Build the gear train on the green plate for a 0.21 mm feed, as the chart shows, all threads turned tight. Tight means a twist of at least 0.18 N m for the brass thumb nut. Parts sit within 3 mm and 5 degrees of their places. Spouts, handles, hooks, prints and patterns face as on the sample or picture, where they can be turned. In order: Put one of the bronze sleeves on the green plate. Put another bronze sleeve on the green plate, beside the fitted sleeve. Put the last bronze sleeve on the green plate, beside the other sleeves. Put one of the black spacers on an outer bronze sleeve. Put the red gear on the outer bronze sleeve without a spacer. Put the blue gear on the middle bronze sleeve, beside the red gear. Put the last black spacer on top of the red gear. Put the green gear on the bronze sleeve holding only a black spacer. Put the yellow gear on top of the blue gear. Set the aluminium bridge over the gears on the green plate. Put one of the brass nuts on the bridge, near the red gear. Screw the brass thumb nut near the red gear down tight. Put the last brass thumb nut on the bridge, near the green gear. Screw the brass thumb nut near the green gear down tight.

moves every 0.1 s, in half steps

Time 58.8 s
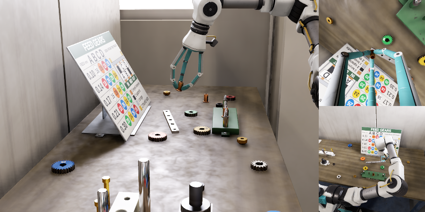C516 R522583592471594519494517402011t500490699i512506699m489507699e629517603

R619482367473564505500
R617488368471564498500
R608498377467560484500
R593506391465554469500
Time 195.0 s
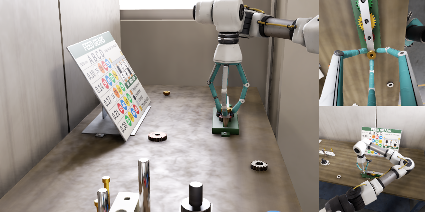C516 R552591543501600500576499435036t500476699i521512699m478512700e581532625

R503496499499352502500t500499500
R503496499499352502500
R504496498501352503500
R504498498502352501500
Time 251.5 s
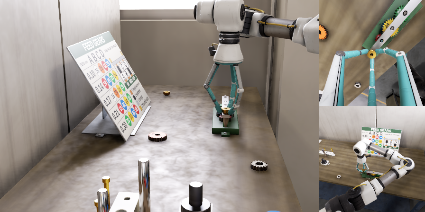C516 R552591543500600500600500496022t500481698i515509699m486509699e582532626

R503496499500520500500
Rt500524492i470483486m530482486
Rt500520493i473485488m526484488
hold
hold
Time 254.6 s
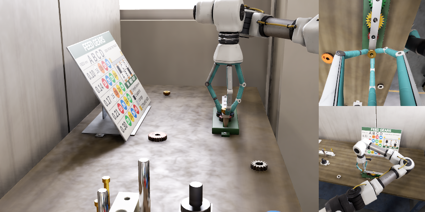C516 R552591543500600500584500445022t500482698i516507699m488510698e581532625

R504496500500516500500i457485479m531470480
hold
hold
hold
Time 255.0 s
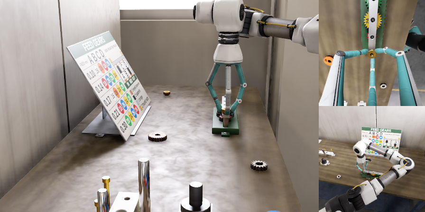C516 R552591543500600500580500440023t500481698i517507699m488510699e581532625

Rt500522492i468487486m524476486
R504498500t500507498i488496497m508491497
Rt500499500i500501500m499500500
R504496500t500499500i501501500m499501500
R504488500t500499500i501502500m498501500
R504480500t500499500i501502500
R504474498t500498500i502502500m498500500
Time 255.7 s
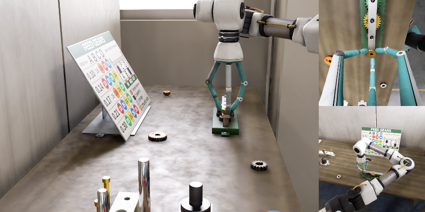C516 R552589543500600500580500440029t500478698i519509699m485512699e581532625

R504474498i502501500
hold
R503490499i501501500m496501500
Rt500499501i501502500m496501500
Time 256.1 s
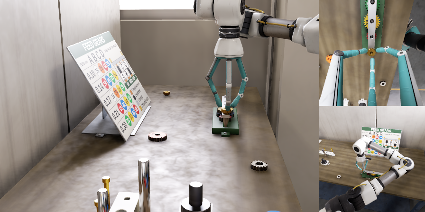C516 R552587543500600500580500440033t500477698i521510699m482512699e581532625

Rm496501500
Rt500499501i501502500m498500500
R503496499t500498500i502502500m498500500
R502486504501498503500t500498500
R501476510500496507500
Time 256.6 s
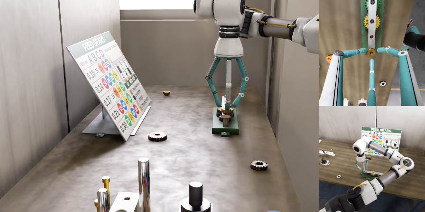C516 R552586543500600500580500440038t500474699i523513699m478513699e581532625

R494464532501484517500m499500500e543482529
R486462555503472525500
R477462589509456534500
R467468616517446537500
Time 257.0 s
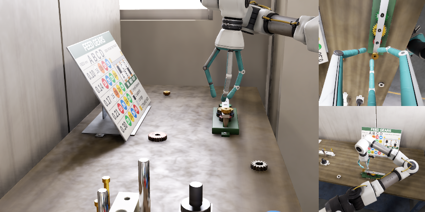C516 R548581552487599500587511452039t500474699i523513699m477513699e591528631

R460474635525436532500
R453480645531432522500e639468550
R449484648533430511500e617484536
R446490650534432502500
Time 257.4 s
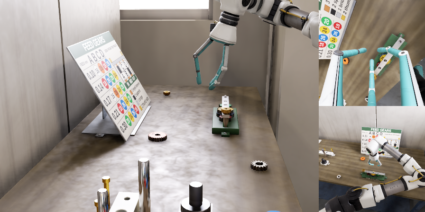C516 R539577576471595507595529491039t500474699i523513699m477513699e614522640

R446494650535432496500
R444500652535432494500
R446504650536430492500e539496506
R447506651534432491500e530500505
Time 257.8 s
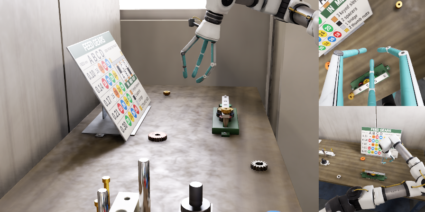C516 R530577603470594514591523535039t500474699i523513699m477513699e625519642

R447510651534432488500e517504503
R446514650530432486500e500502500
R443522651524432480500e478508498
R442526648515432472500e448512493
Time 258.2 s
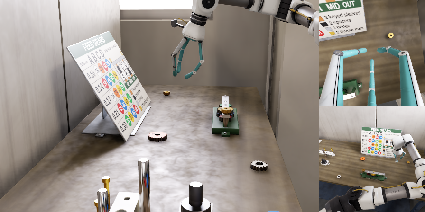C516 R520580630472594518570507571039t500474699i523513699m477513699e626520642

R446534638504436464500e417518485
R449538626494442461500e387524476
R456546607486452463500e372532467
R464554586482460465500
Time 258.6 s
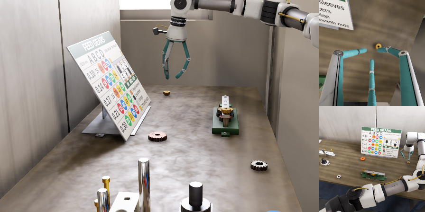C516 R512587652489599508542497591039t500474699i523513699m477513699e610523639

R478556557484472476500
R489548529491484485500
R498530511
hold
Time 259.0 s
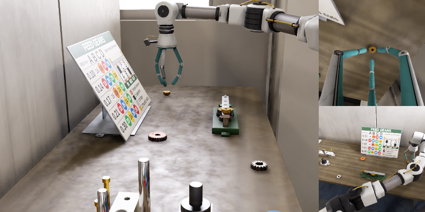C516 R509596659501600499530500595039t500474699i523513699m477513699e596528634

hold
hold
hold
R503510499
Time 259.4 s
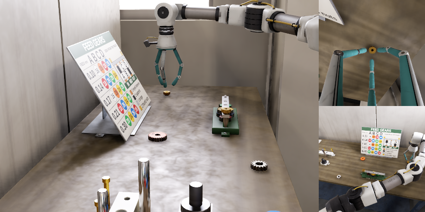C516 R509596659501600500530500595039t500474699i523513699m477513699e596528634

R503524499
R501540498499500502500
R501548498
R503542499
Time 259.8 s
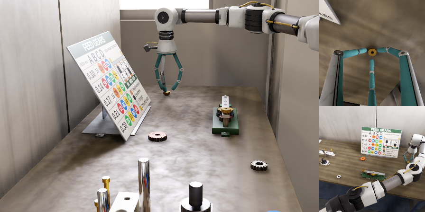C516 R509602659500600500530500595039t500474699i523513699m477513699e596529634

R503530499
hold
hold
hold
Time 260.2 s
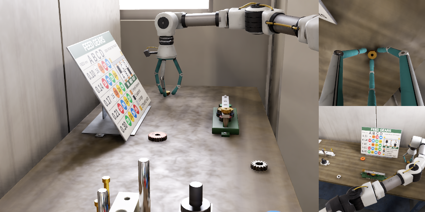C516 R509606659500600500530500595039t500474699i523513699m477513699e596529634

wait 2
Rt500505500i496498500m504498500
hold
Rt500505500
Rt500505500i497498500m504498500
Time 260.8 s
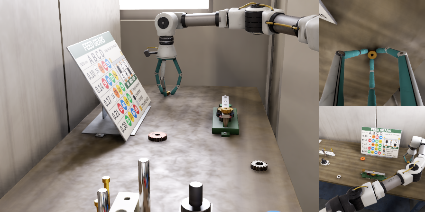C516 R509606659500600500530500595030t500479699i519511699m481511699e596529634

Ri497498500
Rt500504500i497498500m503498500
Rt500499500i497498500m499500500
Rt500503499i496498499m504497499
Rt500508497i491495497m510494497
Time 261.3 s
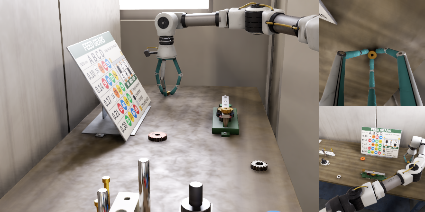C516 R509606659500600500530500595026t500481699i517510699m482510699e596529634

Rt500512496i487493495m514492495
R504492498
R504478498i488492496
R506454494502496504500
